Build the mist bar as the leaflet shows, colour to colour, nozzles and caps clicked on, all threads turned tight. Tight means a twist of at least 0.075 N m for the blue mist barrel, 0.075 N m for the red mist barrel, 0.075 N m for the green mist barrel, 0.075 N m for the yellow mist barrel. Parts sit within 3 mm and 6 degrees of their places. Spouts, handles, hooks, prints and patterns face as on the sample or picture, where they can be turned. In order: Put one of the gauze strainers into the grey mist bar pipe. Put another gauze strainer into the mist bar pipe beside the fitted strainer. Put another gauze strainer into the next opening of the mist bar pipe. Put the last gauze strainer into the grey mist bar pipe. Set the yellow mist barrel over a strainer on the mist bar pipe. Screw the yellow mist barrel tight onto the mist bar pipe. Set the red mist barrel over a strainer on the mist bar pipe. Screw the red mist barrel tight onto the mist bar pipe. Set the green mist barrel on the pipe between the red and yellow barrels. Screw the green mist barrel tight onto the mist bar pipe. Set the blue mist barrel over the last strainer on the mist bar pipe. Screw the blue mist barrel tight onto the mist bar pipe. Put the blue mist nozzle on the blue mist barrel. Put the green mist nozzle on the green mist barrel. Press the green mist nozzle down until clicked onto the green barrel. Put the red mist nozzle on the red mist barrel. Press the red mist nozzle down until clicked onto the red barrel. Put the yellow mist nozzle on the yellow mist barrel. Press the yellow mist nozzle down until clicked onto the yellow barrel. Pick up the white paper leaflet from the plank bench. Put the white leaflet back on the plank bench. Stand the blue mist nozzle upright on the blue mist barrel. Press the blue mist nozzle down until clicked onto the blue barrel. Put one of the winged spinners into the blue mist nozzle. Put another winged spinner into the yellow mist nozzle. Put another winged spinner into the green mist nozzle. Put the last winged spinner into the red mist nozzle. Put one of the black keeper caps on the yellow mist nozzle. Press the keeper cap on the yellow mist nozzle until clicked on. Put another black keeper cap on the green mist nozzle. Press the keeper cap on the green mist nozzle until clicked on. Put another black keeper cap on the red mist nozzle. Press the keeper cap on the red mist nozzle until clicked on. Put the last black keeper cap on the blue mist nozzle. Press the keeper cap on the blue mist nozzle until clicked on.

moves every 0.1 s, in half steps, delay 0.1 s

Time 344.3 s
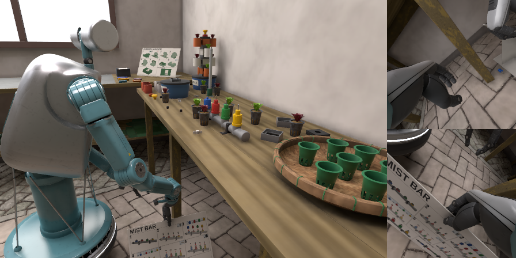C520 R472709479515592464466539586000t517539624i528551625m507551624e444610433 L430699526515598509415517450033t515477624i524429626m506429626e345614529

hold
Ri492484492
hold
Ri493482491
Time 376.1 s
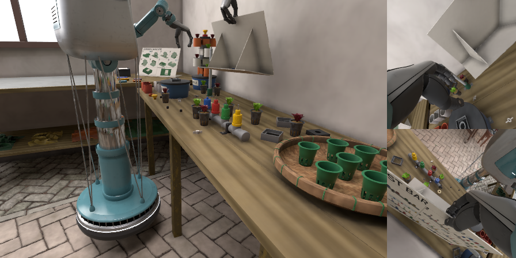C520 R551471564544587520421549463000t514539624i525550625m507552625e506423512 L488500594511599506411512455050t515486625i524421626m506421626e403486613

R512498507t504531484i496489495m498484491 L525514413501504494500
R510498505502500496500 L523510424502502496500e530490469
R506498506i496490496m499486492 L520508435502500496500e535478487
R502498503501498497500 L520508445502500496500e532476491
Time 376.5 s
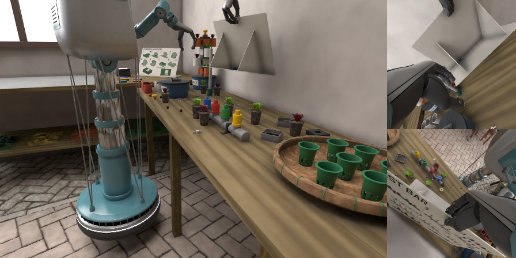C520 R554471566546586522422551463000t514539624i526550625m505551625e505422514 L494503577514599507411516457050t515486625i524421626m506421626e410484605

R501498502t505532484i495490495m500487493 L516508454e527482490
L512504466e521486492
Ri495489495m501488494 L508502479499500498500e511490495
Ri496487494m502490495
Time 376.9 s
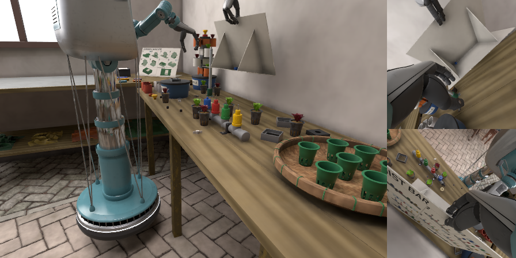C520 R554471566547586522423552463000t514539624i524552625m505551625e505422514 L496504569515599508411517457050t515486625i524421626m506421626e415480603

Rt505531484i496484492m500488493
Ri495485493m497483490
Ri496484492m498484490
R500502500i499479489m499486492 L500502500
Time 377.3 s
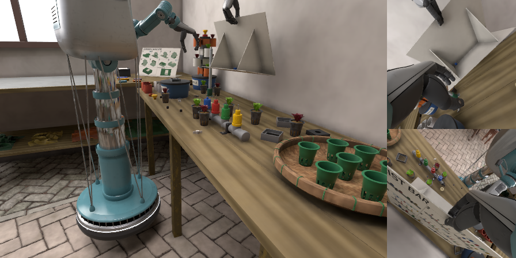C520 R554471566547586522423552463000t513539624i518551625m506551625e505422514 L497504569516598508411517457050t515486625i524421626m506421626e415480603

R500510500e501512502 L500512500e511498517
R500524500i496485493e504526500 L500526500e519500530
R500538500500500500500i496488494m499488493e507540496 L499540503e519510530
R501546502t503533483i495492496e508546495 L500548500e516516525
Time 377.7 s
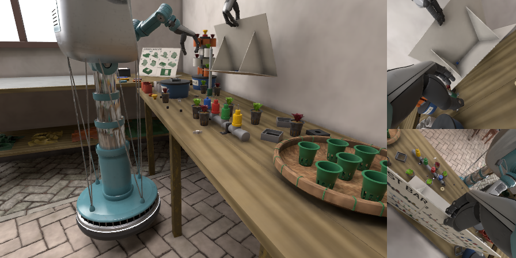C520 R554475566547586522423552463000t516538624i527548624m506551624e506425514 L497508569516598508411517457050t515486625i524421626m506421626e416480606

R500550500i495494497m499486492e508546495 L499550498e516520521
R500544500i496488494m498485491e510544494 L500546500e515522519
R500538500t503531484i496485493m499486492e510542494 L500542500e515524516
R500536500m500489494e510542494 L500540500e514524515
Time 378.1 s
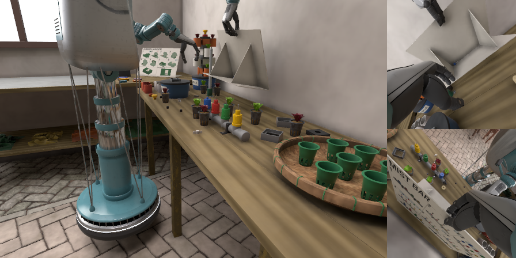C520 R554487566547586522423551463000t516539624i524552625m505550624e508438513 L497520569516598507411517457050t515486625i524421626m506421626e421486612

R499536498500500500500e510540494 L500536500e514524515
R499536498i495487495m499488494e510540494 L500536500e516524514
R500540500i495489495m497484491e510544494 L500542500e516526514
R500540500m496482489e510544494 L500542500e515530512
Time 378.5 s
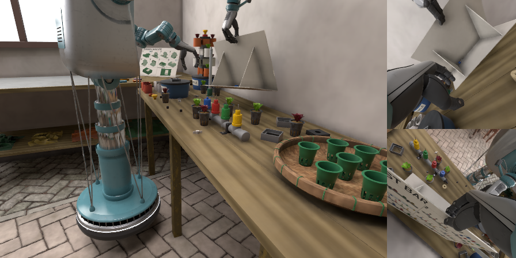C520 R554496566546586522423551463000t515539624i524550625m508552625e510447511 L497529569516598508411517457050t515486625i524421626m506421626e424491615

R498538501i496488494e512544492 L500540500e511536510
R498538501i496486494m498485492e512544492 L497540499e509542506
R500538500m499488494e512546492 L497540499e508546505
R499534498i495487494e514544491 L500538500e508546505
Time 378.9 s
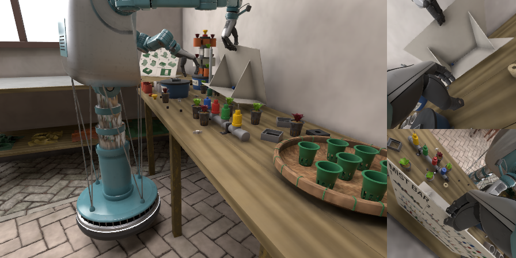C520 R554504566546586522423551463000t516538624i526551625m508550625e513457510 L496538569516598508411517457050t515486625i524421626m506421626e426500616

R499526498t502532483i494489495m497485491e514540491 L502528499e510542505
R499512498i495491495m496483488e508524495 L500514500e507526503
Ri495490495m496483489
R498496501502500499500i496487494m498485491
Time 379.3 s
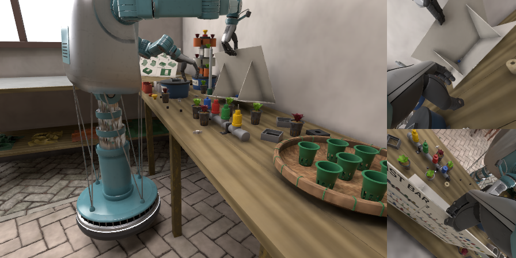C520 R554508566546586522423551463000t515539624i525551625m506551624e515463509 L497541569516598507411517457050t515486625i524421626m506421626e427506617

R497500499i495485493m499488493
hold
hold
R500500500t504531484i497481490m500488494
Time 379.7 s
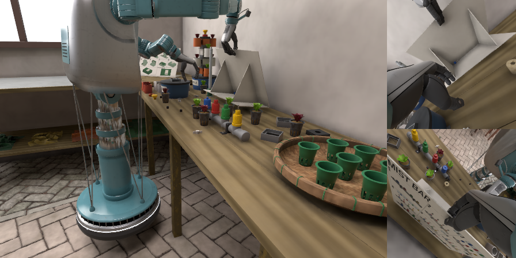C520 R554508566546586522423551463000t515540624i520552625m505551624e515463508 L497541569516598507411517457050t515486625i524421626m506421626e427506617

R500504500i498479489m500489494
R500508500500500500500i497481490m501491495
R502510499498500501500i496485493m502492496
R502510499t502531484m500488494
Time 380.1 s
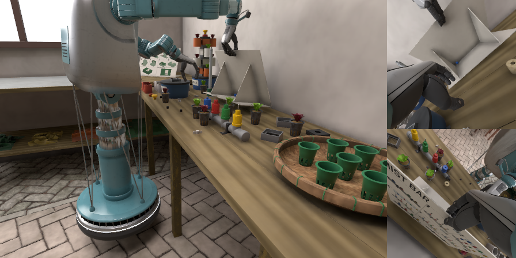C520 R554509566546586522423551463000t516539624i524551625m506551624e515463509 L497541569516598507411517457050t515486625i524421626m506421626e427506617

R500510500i495487494m499487493
R500510500500500500500i495489495m497485491
R500508500498500501500i495487494
R500506500i496485493m499487493
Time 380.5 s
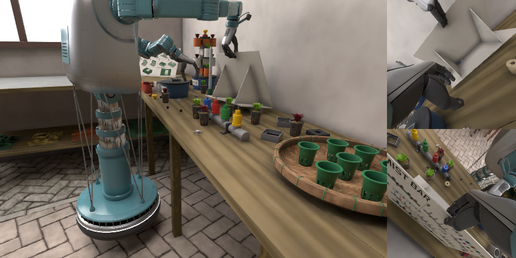C520 R554512566545587521422550462000t517539624i525552625m507551624e514464509 L497541569516598507411517457050t515486625i524421626m506421626e427506617

R500506500
R502506499500500500500i495487494m500489494
R500506500i494491496m503493497
R500506500m501491495
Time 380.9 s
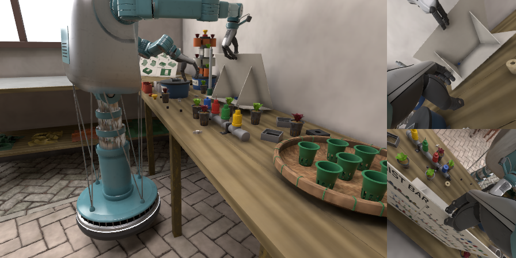C520 R555514566545587521422549462000t516539624i527551625m507551625e514465510 L497541569516598507411517457050t515486625i524421626m506421626e427506617

R500506500500500500500i494489495m498485491
R500504500i494486494m499485492
R500502500i494485493m500487493
R500502500500500500500m501489495
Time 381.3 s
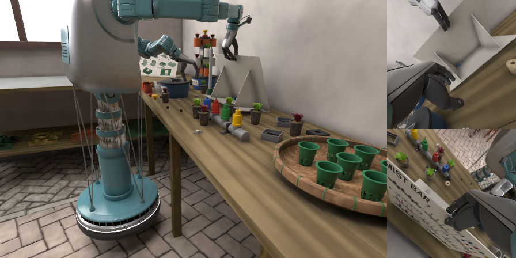C520 R555515566544587521421549462000t514540624i525552626m504551625e514466510 L497541569516598507411517457050t515486625i524421626m506421626e427506617

Ri495484492m502490495
hold
R500500500i495483492m500487493
Ri497480490m498485491
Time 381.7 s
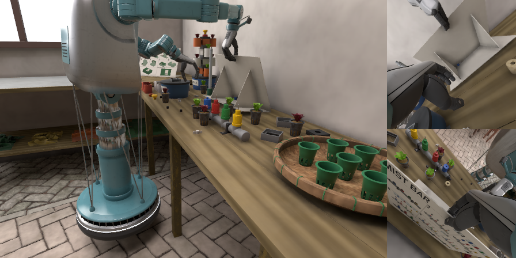C520 R555515566544587521421549462000t514540623i521552625m507552625e514466510 L497542569516598507411517457050t515486625i524421626m506421626e427506617

Ri496483492m499487493
Ri494487494m502490495
Rm498486492
Rt503531484m496483490
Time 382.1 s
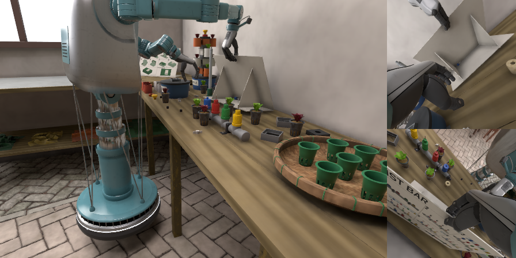C520 R555516566544587521421549462000t515539624i524551625m508552625e514466510 L497541569516598507411517457050t515486625i524421626m506421626e427506617

Ri496484492m497484490
Ri496483492m498485492
Ri497482491m499487493 L504510500499500503500
R497498499 L512522500
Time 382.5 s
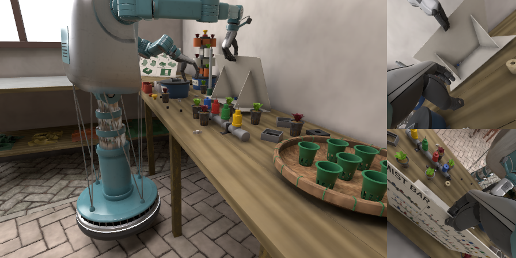C520 R555516566544587521421549462000t514539624i523551625m506551625e514466510 L497542569515599507411517457050t515486625i524421626m506421626e427506617

R496500498i496483492m498486492 L522536500497500507500
R496500498m496483490 L528546503495500508500
R496500498i496485493 L531550504495500508500
R493502497t504531484i495488494m497484490 L530550502497500507500
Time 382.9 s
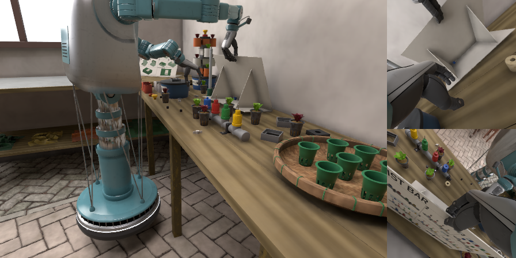C520 R554516565544587521421549462000t514539624i523551625m507551625e514466509 L502552570510599505411511457050t515486625i524421626m506421626e428508613

R492502495i496484492m498486492 L528550503497500507500
R492502495502500499500i498481490m499487492 L527548504497500507500e508500479
R491504496i495485493 L528546506496500505500e509498477
R490504495m498485491 L528544503496500505500e509498473
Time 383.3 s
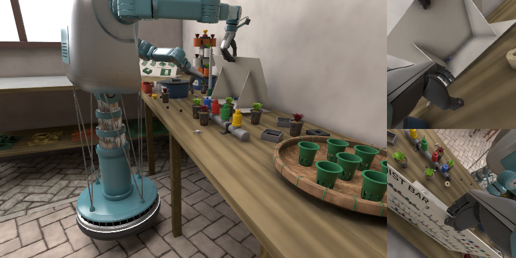C520 R553517564545587521422549463000t515539624i523551625m507551625e515467507 L507561570505600503410506456050t515486625i524421626m506421626e429508609

R488506493499500498500i495487494 L527544504496500505500
R488506493i493490496m498486492 L524540504496500505500
R487504494i494488494m499487493 L518534503498500504500
R490504495i496483491m499486492 L514530503
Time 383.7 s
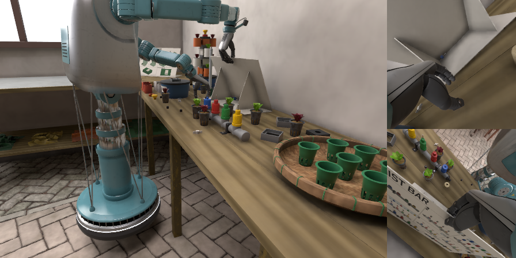C520 R550518563545587521422550462000t514540623i523551626m507552625e515468504 L513570571500600500410500456050t515486625i524421626m506421626e431508602

R492504495m496483489 L511524502
R493504497 L506518501
R494502499t505531484i496484492m499486492 L504512502
R496502498 L503510501
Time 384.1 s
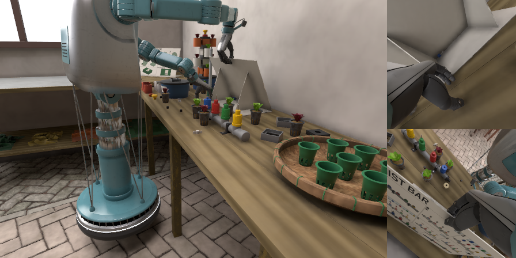C520 R549519562545587521422550462000t514539624i523551625m506551625e516469502 L515575572500600500410500456050t515486625i524421626m506421626e431508598

R497500499i496485493m499487493
Ri496486493m501489494
Ri496485493m500487493
Ri496484492m497484490 Lm501500500
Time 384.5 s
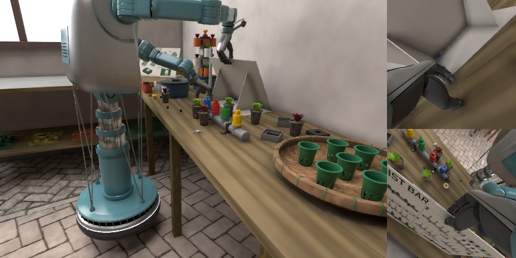C520 R548519562545587521422550462000t515540623i523551625m508552625e516469502 L515576572500600500410500456050t515486625i524421626m506421626e431508597

Rm499485492
Ri496483492m501489494
Ri495486493m500487492
Ri495487494m500488493
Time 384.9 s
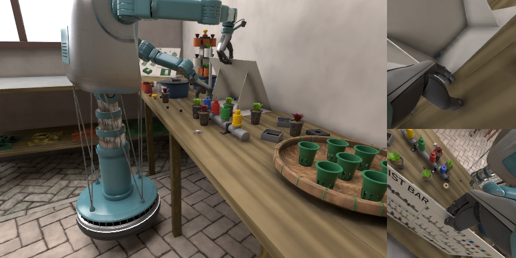C520 R548519562545587521422550462000t514540623i523551625m503552625e516469502 L515576572500600500410500456050t515486625i524421626m507421625e431508597

Rt505530485i496483492m502489495
R500500500502498499500i498480490m503491496
R499502498502498496500i496484492m503490495
R496502498503498493500i495485493m500487493
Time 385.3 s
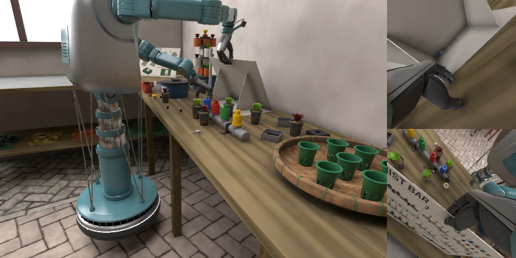C520 R548519562546586522423551462000t515540623i522551625m505552626e516469501 L515576572500600500410500456050t515486625i524421626m507421625e431508597

R495500496i496482491m500486492
R493500497502500496500i498479489m502488494 Lm499499500
R493500497i497481490m502489494 Lt500500499m499499499
Rt503530485i495485493m498485491
